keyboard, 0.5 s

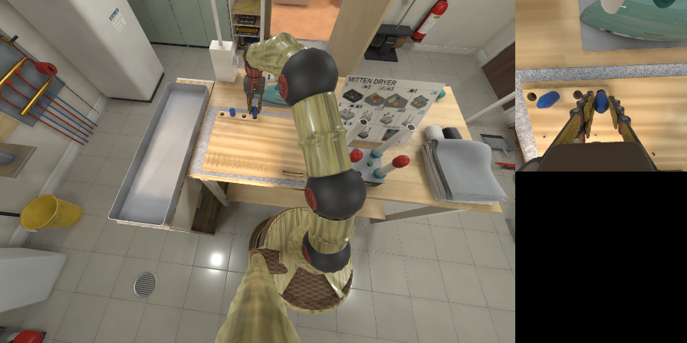R -13 708 649, 0 100 0, 99 0 -12, 29. Base. Camera 796, 0 92 38, 100 0 0

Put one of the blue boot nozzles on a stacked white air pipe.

> d68 r70 s31 x29
